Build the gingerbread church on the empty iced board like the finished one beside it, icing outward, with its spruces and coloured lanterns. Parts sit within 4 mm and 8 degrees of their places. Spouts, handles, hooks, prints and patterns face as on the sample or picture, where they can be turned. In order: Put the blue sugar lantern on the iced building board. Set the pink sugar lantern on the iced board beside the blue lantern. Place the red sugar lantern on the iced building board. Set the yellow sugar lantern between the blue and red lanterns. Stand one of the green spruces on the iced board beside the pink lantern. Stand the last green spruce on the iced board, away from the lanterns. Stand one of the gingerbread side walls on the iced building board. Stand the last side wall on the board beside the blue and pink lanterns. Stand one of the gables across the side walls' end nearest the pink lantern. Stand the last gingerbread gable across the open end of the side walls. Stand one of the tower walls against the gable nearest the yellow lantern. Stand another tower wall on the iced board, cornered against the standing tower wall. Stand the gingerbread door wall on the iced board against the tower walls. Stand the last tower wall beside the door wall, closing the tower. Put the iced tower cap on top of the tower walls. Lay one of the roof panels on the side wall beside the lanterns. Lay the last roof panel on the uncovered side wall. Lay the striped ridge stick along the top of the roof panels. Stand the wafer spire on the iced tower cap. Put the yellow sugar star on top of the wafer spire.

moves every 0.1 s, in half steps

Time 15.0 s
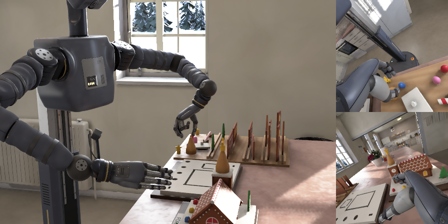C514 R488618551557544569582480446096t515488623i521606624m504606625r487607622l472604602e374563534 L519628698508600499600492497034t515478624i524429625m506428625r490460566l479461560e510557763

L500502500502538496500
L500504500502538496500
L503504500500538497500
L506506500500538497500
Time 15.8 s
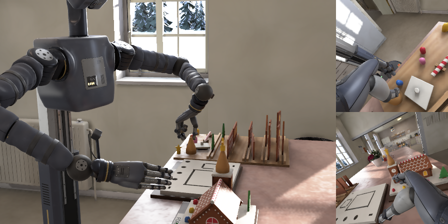C514 R488618551557544569582480446096t515488623i521606624m504606625r487607622l472604602e374563534 L521632698510599494586488450034t515478624i524429625m506428625r490460566l479461560e514561757

hold
L500500503500500500500
hold
L500502500t500497500i500503500m500503500
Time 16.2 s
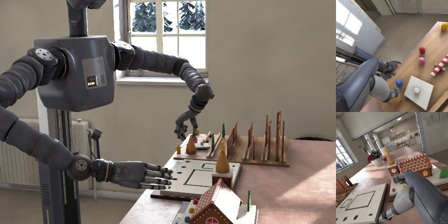C514 R488618551557544569582480446096t515488623i521606624m504606625r487607622l472604602e374563534 L521632698510599494586488450034t515478624i524429625m506428625r490460566l479461560e514561757

L500514500t500496500i500504500m500504500
L500526500i500504500e503502495
L500530500t500497500i500504500m500504500
L499528499499500499500t500497500i500504500m500504500
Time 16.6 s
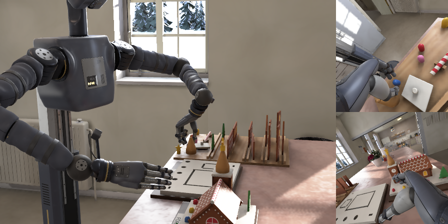C514 R488618551557544569582480446096t515488623i521606624m504606625r487607622l472604602e374562534 L521638698510599494586488450025t515474624i524434625m506433625r490460566l479461560e514562756

L499518499i500504500m500504500
Lt500497500i500504500m500504500
Lt500497500i500504500m500504500
Lt500497500i500504500m500504500
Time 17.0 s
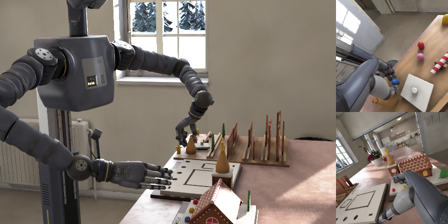C514 R488618551557544569582480446096t515488623i521606624m504606625r487607622l472604602e374563534 L521639698511599494586488450017t515470624i524439625m506438625r490460566l479461560e514563755

Lt500497500i500505500m501504500
Lt500497500i500505500m501504500
Lt500496500i500505500m500504500
Lt500499500i500501500m499500500
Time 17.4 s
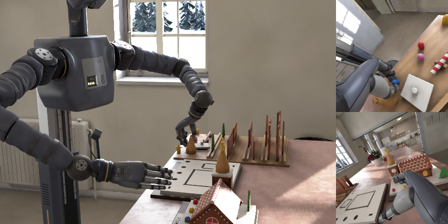C514 R488618551557544569582480446096t515488623i521606624m504606625r487607622l472604602e374563534 L521639698511599494586488450012t515469625i524442626m506442625r490460566l479461560e514563755

L500498500t500494498i499503499m499502499r500499499l500500499
L500484500t501488496i499505497m500504497r500500497l500500497
L500464500t501486495i498507497m500506497l501500497
L496442496499498499500t501487496r500500497
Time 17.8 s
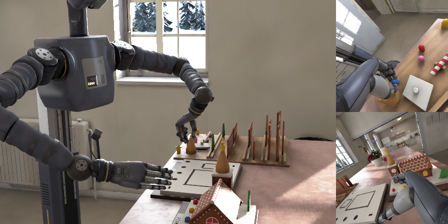C514 R488618551557544569582480446096t515488623i521606624m504606625r487607622l472604602e374563534 L521634698511599493586487450010t515467624i524443625m506442625r490460563l479461557e514562756

L489428488i498507498m500507498r500500497l501499497
L478426469496496498500
L465432446493492498500r500500497
L456448421492490500500r500499497l500500498
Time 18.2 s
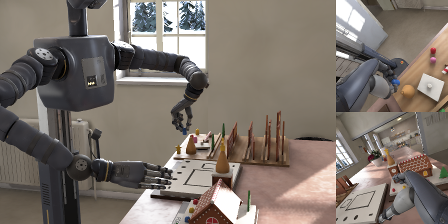C514 R488618551557544569582480446096t515488623i521606624m504606625r487607622l472604602e374563534 L516620691513599491587484454010t515467624i523443625m506442625r490460560l479460555e515558756

L454464404493492501500e536514441
L463486393492492500500r500499497l500500498e540520421
L476508387492490497500e536526411
L489524386495490494500
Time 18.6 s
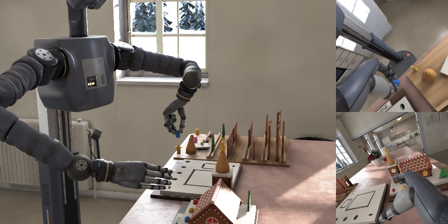C514 R488618551557544569582480446096t515488623i521606624m504606625r487607622l472604602e374563534 L508617665515598486590480462010t515467624i523443625m506442625r490459557l479460552e523563739

L495532386495492491500r500499499l500499499
L498536387496492490500
L496534385499492487500
L494530382499492484500r499498499l500499499
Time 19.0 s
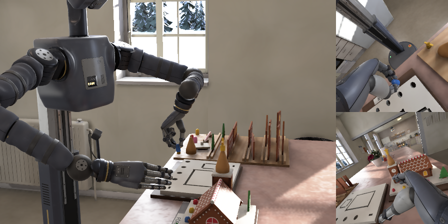C514 R488618551557544569582480446096t515488623i521606624m504606625r487607622l472604602e374563534 L508624640524596486591473468010t515467624i523443625m506442625r490458556l478459552e527570715

L492526383499492484500
L491524398499492484500e488506397
L493524417501492486500e485502414
L497526446499494487500
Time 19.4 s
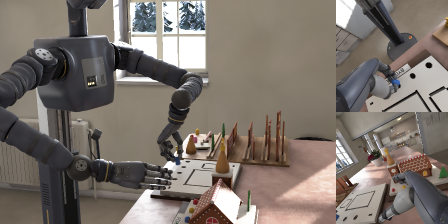C514 R488618551557544569582480446096t515488623i521606624m504606625r487607622l472604602e374563534 L506629619535593489589463473010t515467624i523443625m506442625r490457556l478458551e524572692

L501524475498496491500
L503514492499498496500
L501504499
hold
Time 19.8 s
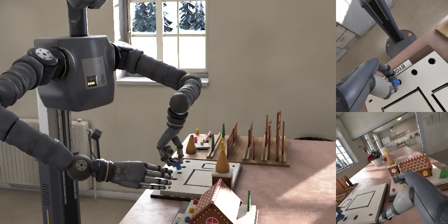C514 R488618551557544569582480446096t515488623i521606624m504606625r487607622l472604602e374563534 L507632617538592490588461474010t515467624i523443625m506442625r490457556l478458551e523573688

hold
L503508500497500500500
R500500500 L504514499496500498500
L506514500
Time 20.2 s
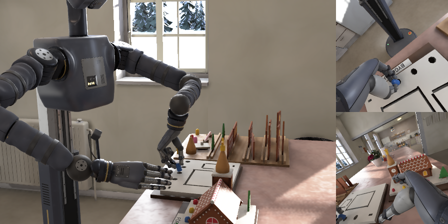C514 R488618551557544569582480446096t515488623i521606624m504606625r487607622l472604602e374563534 L507634617539591488588459475010t515467624i523443625m506442625r490457556l478458551e523574689

L503512500m499507496
L499508501
L497504500
L496502501500500503500
